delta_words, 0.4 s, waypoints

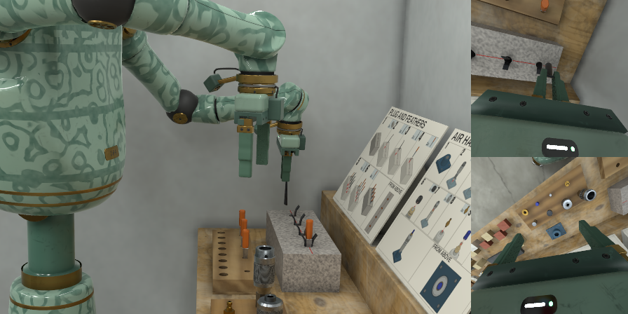R 38 204 1094, 0 100 0, 26 0 96, 110. L 143 351 1718, -2 99 12, -5 -12 99, 12. Base. Camera 548, 0 17 98, 100 -3 0

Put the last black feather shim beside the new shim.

R left 1 L right 12 down 10 near 1 tipright 1 close 12 B500500500
